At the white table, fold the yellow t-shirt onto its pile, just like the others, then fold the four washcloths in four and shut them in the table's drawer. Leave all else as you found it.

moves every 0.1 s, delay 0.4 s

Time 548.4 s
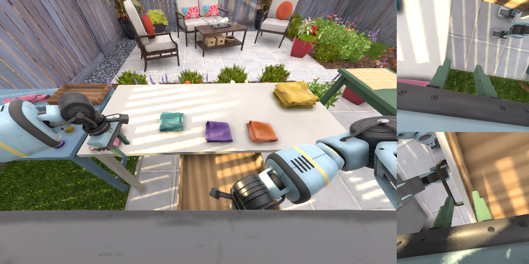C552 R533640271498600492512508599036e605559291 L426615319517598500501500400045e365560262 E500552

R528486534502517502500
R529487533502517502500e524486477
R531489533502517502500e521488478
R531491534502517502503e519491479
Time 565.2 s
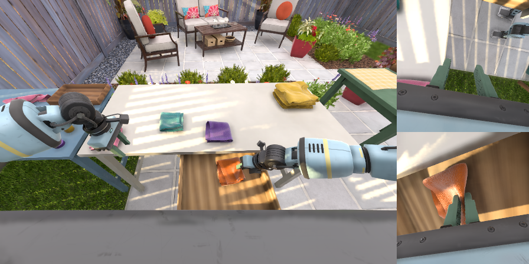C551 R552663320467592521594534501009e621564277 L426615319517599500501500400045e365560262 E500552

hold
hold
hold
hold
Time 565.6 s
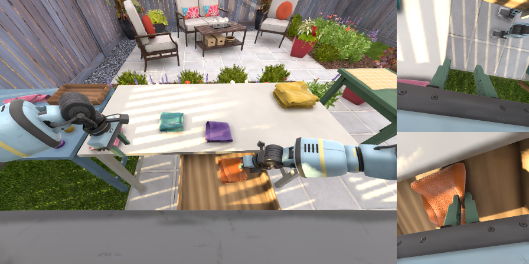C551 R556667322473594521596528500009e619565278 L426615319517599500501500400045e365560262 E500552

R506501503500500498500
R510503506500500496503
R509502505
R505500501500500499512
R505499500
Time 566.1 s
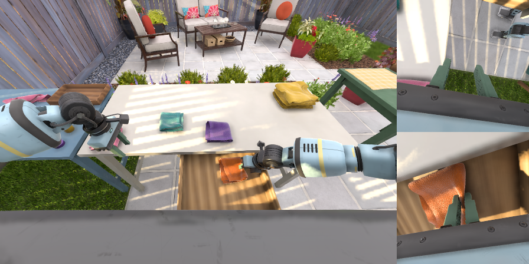C551 R557667323474594521596527500009e619565278 L426615319517599500501500400045e365560262 E500552

R505500500500500499512
R506499500500500498500
R506498500500500497508e500495502
R505497500500500496500
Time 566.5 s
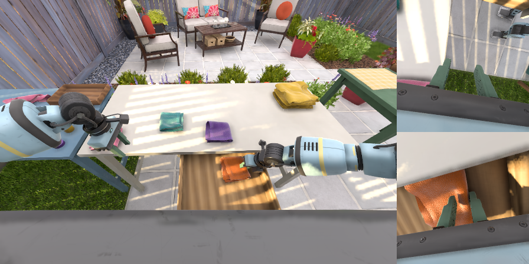C551 R560667324476595521597524500025e620564278 L426615319517599500501500400045e365560262 E500552

R504495500500500496500
R503490500500500496503
R502487500500500497500
R501490500
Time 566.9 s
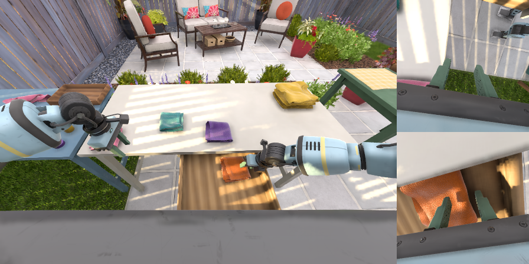C551 R562666324480596521598520500045e620563278 L426615319517599500501500400045e365560262 E500552

hold
hold
hold
R500494499 L497500502500496500500
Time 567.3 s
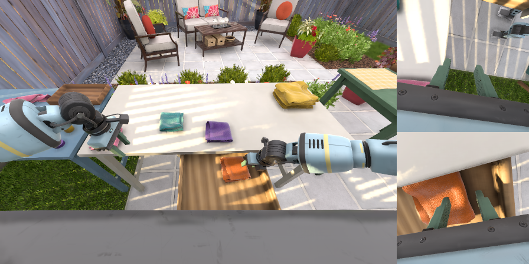C551 R563662324484597521599516500048e621560278 L426615319517598500501500400045e365560262 E500552

R500487497 L494500504500492501503
R500480497 L491501507501488501500
R501476496 L488501509501485501500
R502476496e508486494 L487501510501484501500
R502477497e507485495 L488502510501484502500
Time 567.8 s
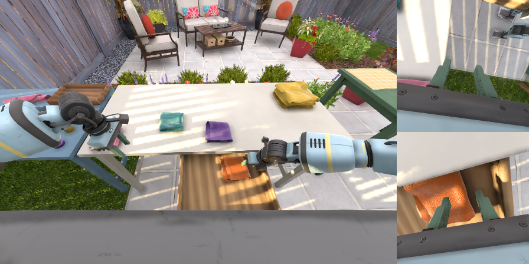C552 R563660323484597521599516500048e622559277 L425615319517599501505500400045e365559261 E500552

R502479498 L488502511501483502500
R502480498 L488502511501483501500
R502483499 L488502512502483501500
R503485500 L487503512502484502500
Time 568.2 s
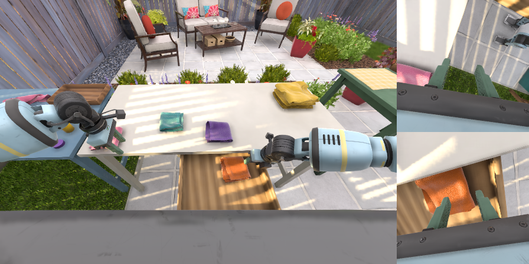C551 R564650322484597521599516500048e626553274 L420616323514599506527501404048e364559260 E500552

R505486501 L488503513502484502500
R506486503499500499500 L488503514503484501500
R507487504 L488504515503483501500
R508487504 L487504515502483501500
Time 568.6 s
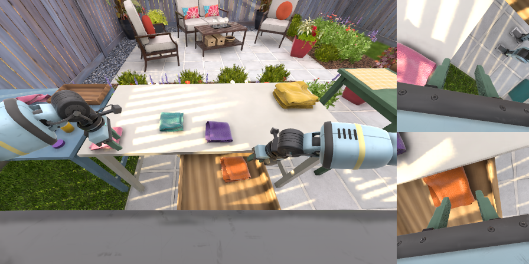C551 R565642321484597521599516500048e629550272 L415617328510599511551504414048e364560260 E500552

R508488504499500500500 L488504516502484501500
R508489504 L488505516503484502500
R508490505 L488506515503484502500
R508491505499500500500e502492498 L489506514503484501503
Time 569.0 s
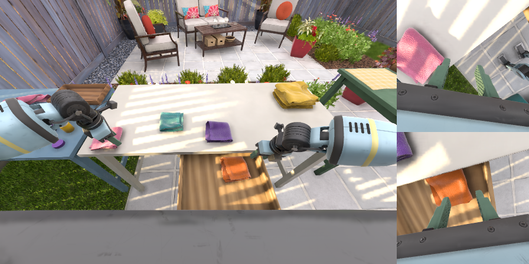C551 R568636322485597520599515500048e631547269 L409618334505599516570508429048e365561261 E500552

R506493504 L490507514503483501500e505501507
R505495503 L491507514502483502500
R504497502 L493506514503484502500
R502499501499499500500 L495509512502484501500
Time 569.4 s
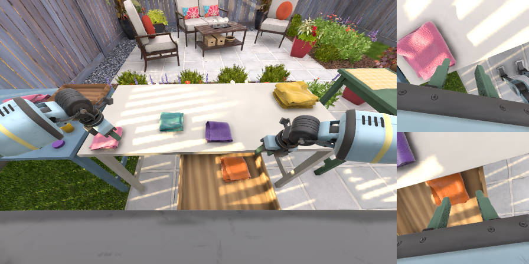C551 R571631324485597519599516500048e632544268 L404620341498598520585512449049e367562264 E500552

L495510511502484501500
R500499500500500500500 L495512510501484502500
L496516509501483502500
L497516508501484502500
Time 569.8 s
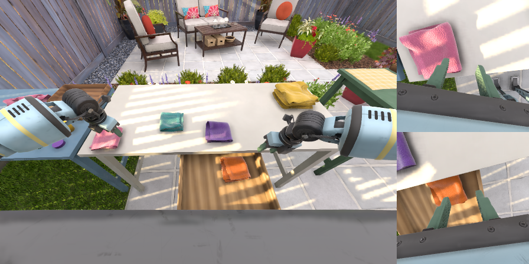C551 R573629325485597518599516500048e632543268 L400624347491597522595515472051e370564268 E500552

L498514506501487502500
L499510505501491501500
L499506503501495500500
hold
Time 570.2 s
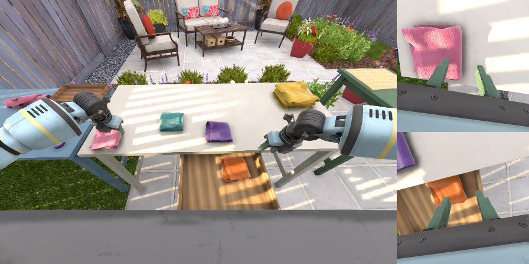C551 R573629325484597518599516500048e632543267 L398630351483596520598518497051e375568272 E500552

hold
hold
L498503499
L496507499500499500500
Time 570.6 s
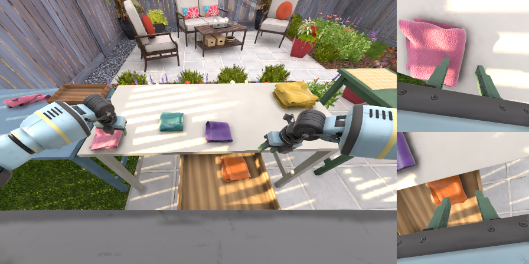C551 R573629325484597518599516500048e632543267 L398634353480596519598519509051e377569273 E500552

L495511498500498500500
L495513498500498499500
L497513499500498499500
L499511500
L500510500
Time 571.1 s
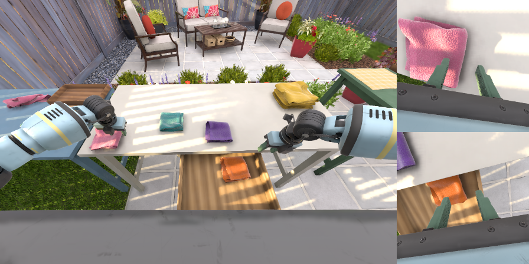C551 R573629325484597518599516500048e632543267 L397635353480596519598519510051e377570273 E500552

L499509500
L500507500
L500505500
hold
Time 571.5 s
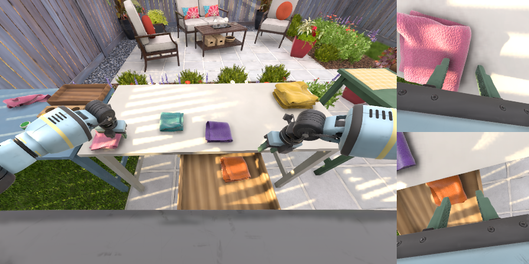C551 R573629325484597518599516500048e632543267 L396641352480596519598518512051e378572273 E500552

L500502500
hold
hold
L498502500499500502494
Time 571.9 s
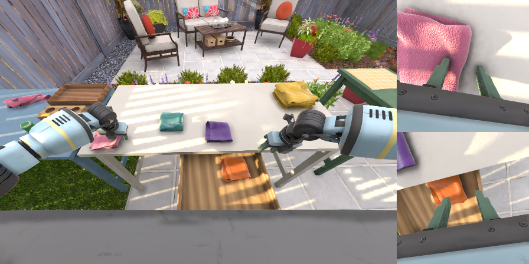C551 R573629326484597518599516500048e632543268 L395643352480596519598518512051e378573273 E500552

L496503500499500505500
L495503500499500506494
L495503499499500506494
L494503499499500506494
L494504499499500506494
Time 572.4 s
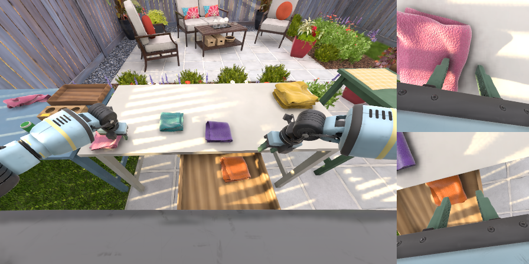C551 R573629326484597518599516500048e632543268 L395643352477596518597521512045e379573274 E500552

L494504499499499506500
L494504500499499507494
L493504499499500509500
L493504500499500510494
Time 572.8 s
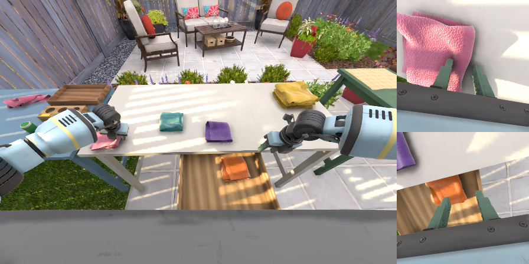C551 R573629326484597518599516500048e632543268 L394643352469594517595529511034e380573275 E500552

L492504499499499508500
L493504500500499505494
R499500501 L493504500
L495502500500500501494
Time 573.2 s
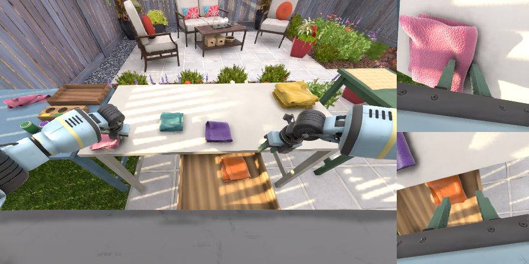C551 R573629326484597518599516500048e632543268 L393643352460590516592538511024e382574277 E500552

L495502500
L497502500500500500494
hold
hold
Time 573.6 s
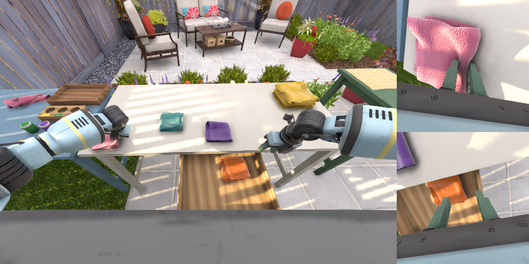C551 R573629326484597518599516500048e632543268 L391643352455588515589543512015e383574277 E500552

L499503500500500500496
L499503500500500500496
L499503499499500500504
hold
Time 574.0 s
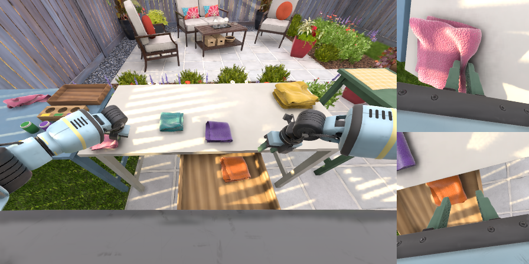C551 R573629326484597518599516500048e632543268 L391643352455588516589544512012e382574277 E500552

L499503500
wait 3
L499499500500500499500
L498495500
L498490500500500498504
L498486500500500497500
